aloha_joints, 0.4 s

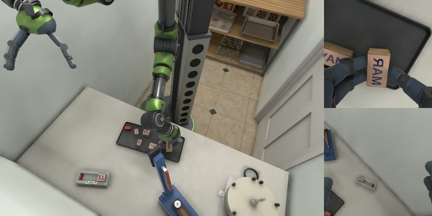R joints -45 50 71 54 -111 34, 472 392 542, 6 81 -58, 94 15 31, 126, tips 0 -75 146, 12 74 147, -12 74 147. L joints 68 -12 90 -40 -85 -75, 119 513 60, 0 3 -100, -97 23 0, 26, tips 0 21 145, 12 -22 146, -12 -22 146. Torso joints 825. Base. Camera 231 835 896, -12 -54 -83, -98 21 1
[1.195, -0.207, 1.567, -0.700, -1.478, -1.305, 0.21, 0.000, 0.021, 0.145, 0.012, -0.022, 0.146, -0.012, -0.022, 0.146, -0.784, 0.867, 1.241, 0.947, -1.930, 0.585, 1.00, 0.000, -0.075, 0.146, 0.012, 0.074, 0.147, -0.012, 0.074, 0.147, 0.825, 0.000, 0.000, 0.000]

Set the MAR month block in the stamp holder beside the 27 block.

[0.870, -0.257, 1.647, -0.832, -1.206, -1.278, 0.09, 0.000, 0.015, 0.143, 0.012, -0.016, 0.145, -0.012, -0.016, 0.144, -0.785, 0.869, 1.237, 0.946, -1.929, 0.583, 1.00, 0.000, -0.075, 0.146, 0.012, 0.074, 0.147, -0.012, 0.074, 0.147, 0.825, 0.000, 0.000, 0.000]
